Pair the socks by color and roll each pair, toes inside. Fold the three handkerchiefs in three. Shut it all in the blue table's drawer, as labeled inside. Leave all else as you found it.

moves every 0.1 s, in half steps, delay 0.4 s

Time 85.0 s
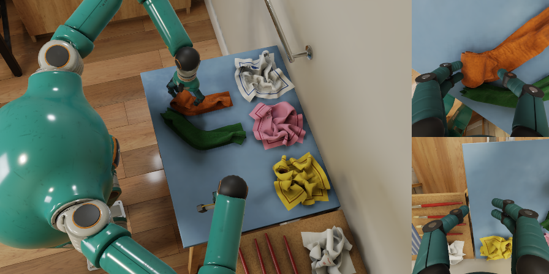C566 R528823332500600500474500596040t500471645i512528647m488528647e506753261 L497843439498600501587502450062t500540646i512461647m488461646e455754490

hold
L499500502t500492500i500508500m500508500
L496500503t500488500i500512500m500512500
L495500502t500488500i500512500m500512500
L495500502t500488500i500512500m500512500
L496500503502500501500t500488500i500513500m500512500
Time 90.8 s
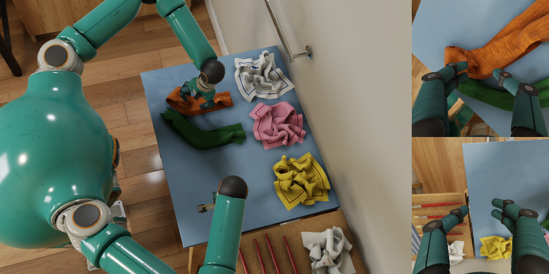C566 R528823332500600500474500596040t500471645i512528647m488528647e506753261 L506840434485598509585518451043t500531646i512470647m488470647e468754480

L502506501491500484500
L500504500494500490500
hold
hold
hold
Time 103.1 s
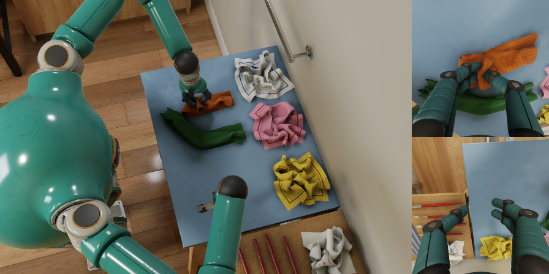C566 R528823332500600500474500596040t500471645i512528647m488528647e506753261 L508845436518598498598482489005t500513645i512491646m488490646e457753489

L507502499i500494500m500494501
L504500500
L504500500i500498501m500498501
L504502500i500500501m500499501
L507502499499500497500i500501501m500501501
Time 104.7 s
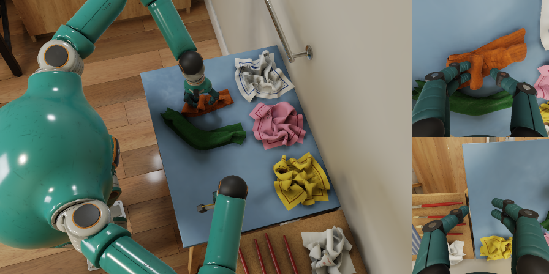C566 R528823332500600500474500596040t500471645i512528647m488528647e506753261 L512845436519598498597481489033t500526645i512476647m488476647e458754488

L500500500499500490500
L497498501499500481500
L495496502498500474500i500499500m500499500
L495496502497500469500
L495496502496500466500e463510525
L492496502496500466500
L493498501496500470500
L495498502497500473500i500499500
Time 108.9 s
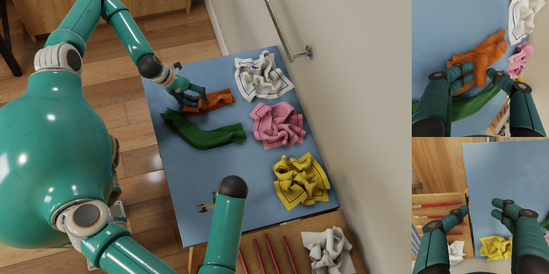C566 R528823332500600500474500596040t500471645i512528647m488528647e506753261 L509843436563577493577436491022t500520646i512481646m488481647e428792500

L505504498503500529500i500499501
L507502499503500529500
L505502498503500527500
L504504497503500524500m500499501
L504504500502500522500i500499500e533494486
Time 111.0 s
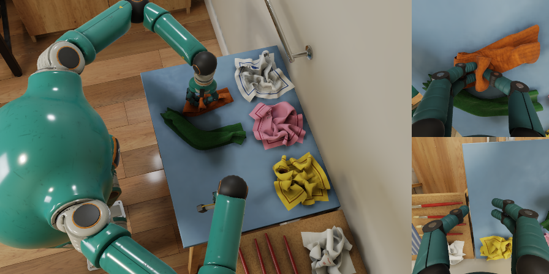C566 R528823332500600500474500596040t500471645i512528647m488528647e506753261 L511845436494600500599506488004t500510642i512488645m488489644e461790485

L510496499501500514500t500501501i500500501m500501500e523486478
L510498499500500504500t500502501m500500501e513486489
L509498500499500493500t500502501i500499500e501484503
L509496500500500484500i500499500m500500501e490486515
L507498499498500478500t500501501
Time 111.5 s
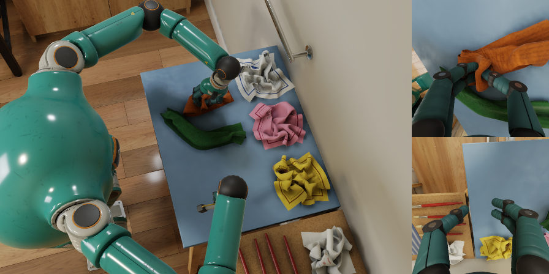C566 R528823332500600500474500596040t500471645i512528647m488528647e506753261 L513844435471596503595529489003t500510643i512489645m488489645e470786478

L504500500497500473500t500501501m500499500
L504500502497500469500
L502500501497500469500
L503500499497500469500e460510531
L503502499497500469500
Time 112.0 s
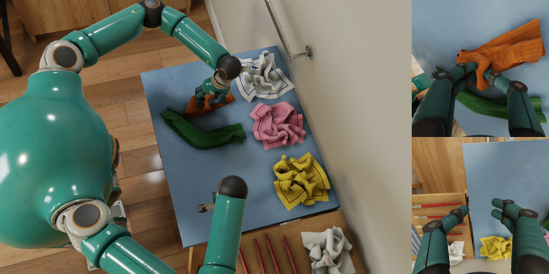C566 R528823332500600500474500596040t500471645i512528647m488528647e506753261 L516843435481598502597520489007t500512645i512487646m488488646e468783481

L502504501497500471500
L500504500497500476500
L498504499498500478500
L497502501498500487500t500501500
hold
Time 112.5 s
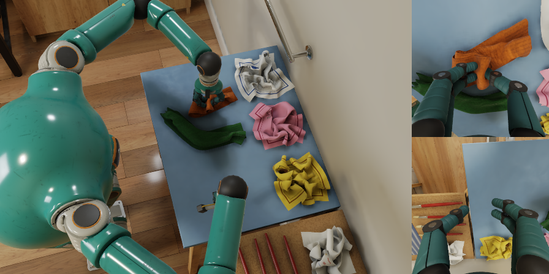C566 R528823332500600500474500596040t500471645i512528647m488528647e506753261 L517843435510599499599490488008t500513645i512487646m488487646e458784489

hold
L503500499500500500500
hold
L500500500
hold
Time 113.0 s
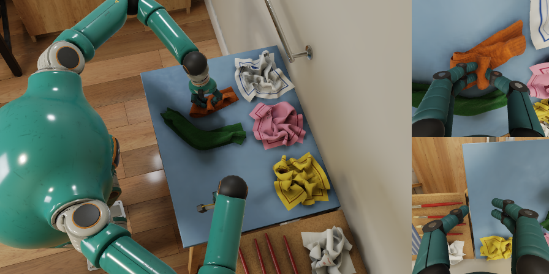C566 R528823332500600500474500596040t500471645i512528647m488528647e506753261 L517844435522597497597478489009t500514645i512487646m488487646e454785492

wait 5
Lt500498499m500501500
Lt500495498i500503499m500503499
Lt500491497i500506498m500506498
Lt500491497i500507498m500507498
Lm500506498
Lt500494497m500506498
Lt500493497i500505498
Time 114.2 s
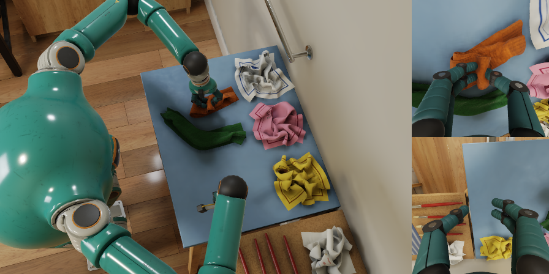C566 R528823332500600500474500596040t500471645i512528647m488528647e506753261 L517844434522597497597478489007t500512644i512488646m488488646e454785492

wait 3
L500498500500500504500
L500494500499498511500
L497488501498498517500
L496484500497498521500
L496482500495498525500
L496482500496498528500
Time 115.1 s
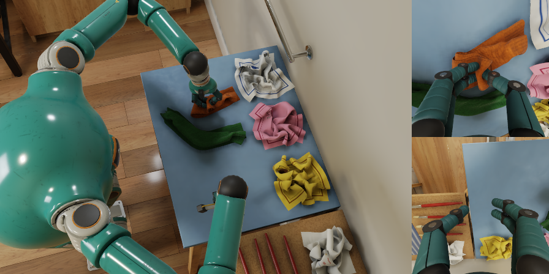C566 R528823332500600500474500596040t500471645i512528647m488528647e506753261 L517844434521598497597479489001t500509644i512490645m488490645e454785491

L496486500495498529500
L496488500496498528500
L496488500495496527500i500506498
L495490502495494527500
L493492501492494527500
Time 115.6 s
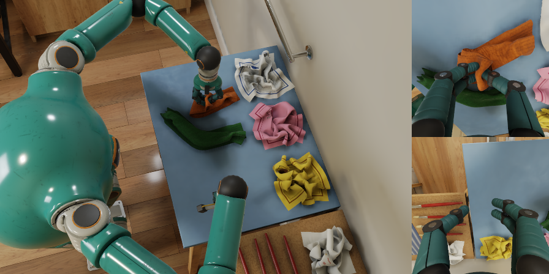C566 R528823332500600500474500596040t500471645i512528647m488528647e506753261 L515840435501600495600499491001t500508643i512490645m488490646e460783488

L493492501493494526500
L495494502495492527500m500507498
L494496503495492527500e519494483
L493498501493494526500e518484485
L493498501493492526500e520484484
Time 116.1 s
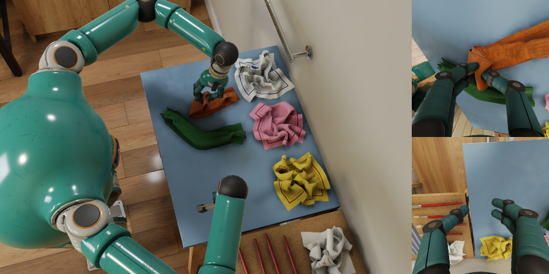C566 R528823332500600500474500596040t500471645i512528647m488528647e506753261 L513837435475596489597524494001t500508643i512490645m488490646e466783483

L495500502493492526500e520490481
L495502502495492527500e520492479
L496502500495490525500e520492479
L496504500495490525500e519496478
L496502503495490522500e516496479
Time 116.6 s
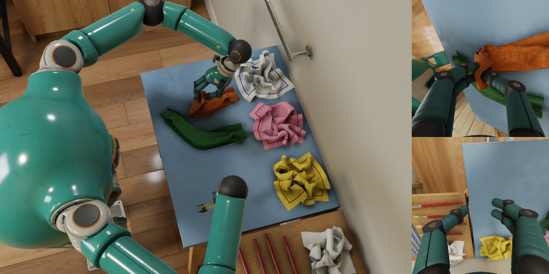C566 R528823332500600500474500596040t500471645i512528647m488528647e506753261 L511835435452585480587549499001t500508643i512490646m488491646e472780477

L496504503494492519500e515498481
L497504501497494514500
L498502499500496509500t500494498e508500489
L500500500500498504500
L500500500m500507497
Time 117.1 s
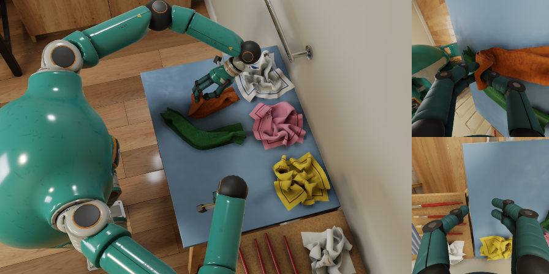C566 R528823332500600500474500596040t500471645i512528647m488528647e506753261 L510835435437572472575566503000t500508643i512490646m488490646e476779473

hold
Li500507498
hold
Lt500494498
Lt500493497
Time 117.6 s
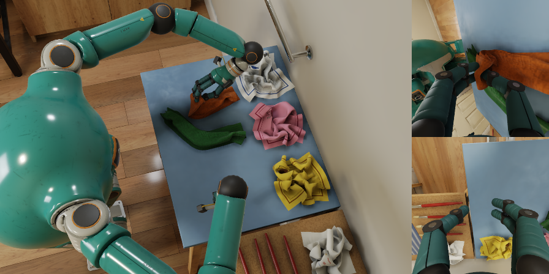C566 R528823332500600500474500596040t500471645i512528647m488528647e506753261 L509836435433567468569572504000t500508643i512490646m488490646e478779470

Lm500508497
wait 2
L496500498500504496500i500507497
L493500496501508489500
L489498496504514484500
L484498496506516481500
L482500495505518478500
L481502497505520478500
L481502497505520478500
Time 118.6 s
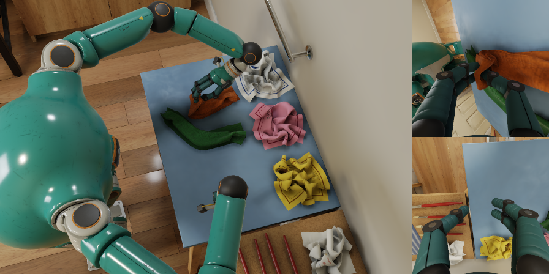C566 R528823332500600500474500596040t500471645i512528647m488528647e506753261 L508836435435571472573568502000t500508644i512490646m488490646e476777473

L481502497506520476500
L481502497506520476500
L480502498504520477500
L481502501502520476500
L481504501503518474500e469478527
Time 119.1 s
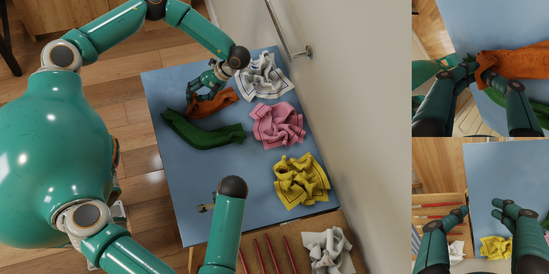C566 R528823332500600500474500596040t500471645i512528647m488528647e506753261 L504836434446583485584554492000t500508644i512490646m488491646e472773478

L480506503501516473500
L479508505500516475500
L481508506502518476500
L481508506503518474500
L478510506501518473500
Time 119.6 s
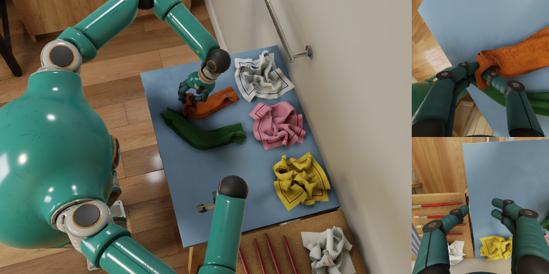C566 R528823332500600500474500596040t500471645i512528647m488528647e506753261 L498838434468595498592531476000t500508644i512491646m488491646e463767486

L477512508498516474500
L479512509495514477500
L478514511492512477500
L479512509492510482500
L482512508493508485500
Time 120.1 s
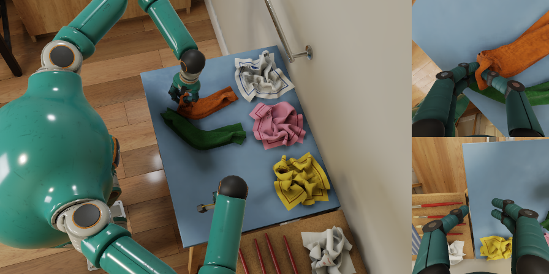C566 R528823332500600500474500596040t500471645i512528647m488528647e506753261 L493841436492600502592508461000t500508644i512491646m488491646e453765493

L486510508493506487500
L492508507496504491500
hold
hold
L500500500
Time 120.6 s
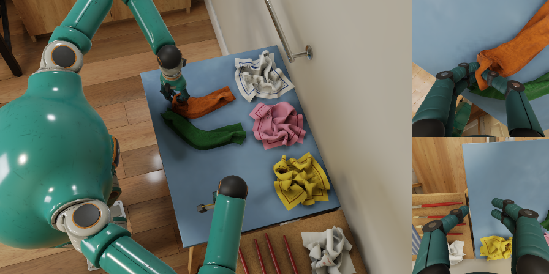C566 R528823332500600500474500596040t500471645i512528647m488528647e506753261 L488844438510599495587489452000t500508644i512491646m488492646e439765499

L500496500t500495498i500504498m500504498
L500492500t500506500i500494500m500494500
L500492500t500517501i500484500m500484500
L500492500501500503500t500520502i500482501m500482501
L500492500t500515501m500485501
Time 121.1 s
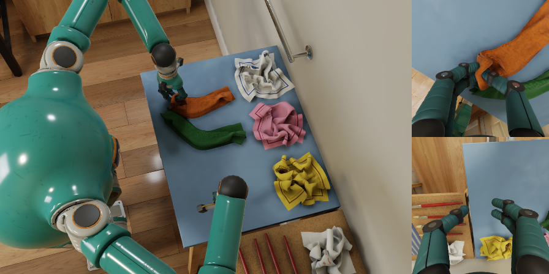C566 R528823332500600500474500596040t500471645i512528647m488528647e506753261 L488844438512599493586486451000t500508644i512491646m488492646e438764500

L500492500m500492500
L500492500502500501500m500497500
L500490500i500499500
L500492500501500503500
L499492502
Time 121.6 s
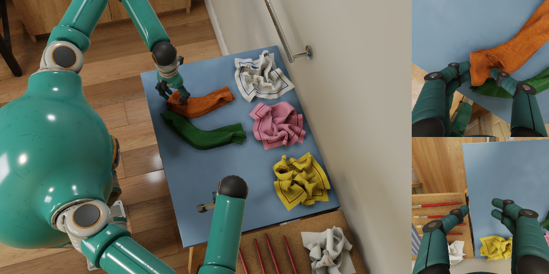C566 R528823332500600500474500596040t500471645i512528647m488528647e506753261 L488842439511599494586487451038t500529646i512473647m488473647e438763500

L500492500501500503500
L500492500
L500492500
L499492502502500501500
L497492501501500503500
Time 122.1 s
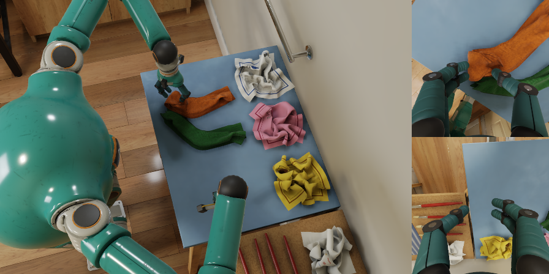C566 R528823332500600500474500596040t500471645i512528647m488528647e506753261 L487840439510599494587489451040t500529645i512472647m488472647e438763500

L498492499501500503500
hold
hold
hold
hold
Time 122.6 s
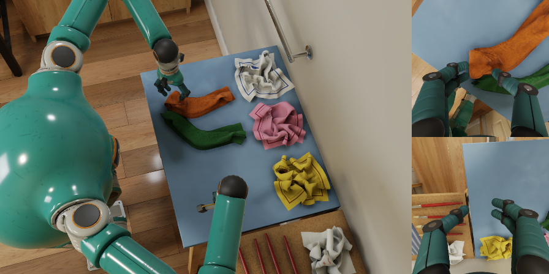C566 R528823332500600500474500596040t500471645i512528647m488528647e506753261 L487838439508600496587491451040t500529645i512472647m488472647e439762499

Le495516504
Le495534504
Le495540504
Le493542505
Le494542503
Le495542502
Le496546500
